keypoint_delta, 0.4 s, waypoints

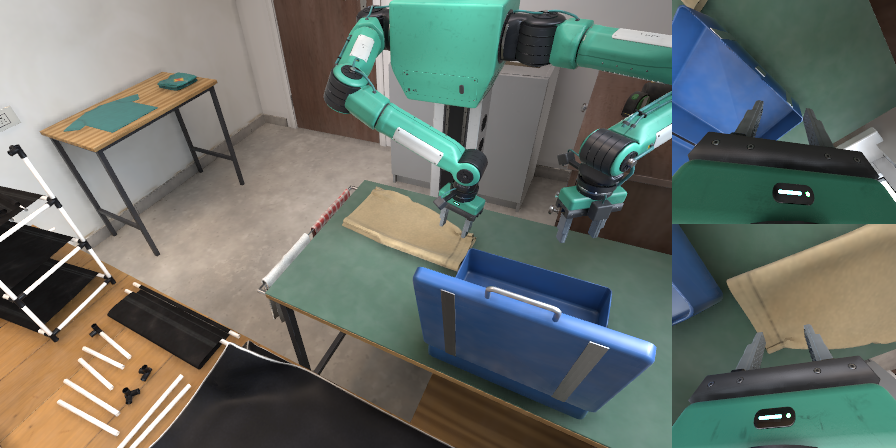R 242 784 854, -9 99 7, -73 -12 67, 58. L 458 655 660, 1 100 1, 100 -1 8, 60. Base. Camera 1610, -7 65 76, 99 11 0

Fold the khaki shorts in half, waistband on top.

R525529467503501510488498491 L506490478500501491500501507 B500500500
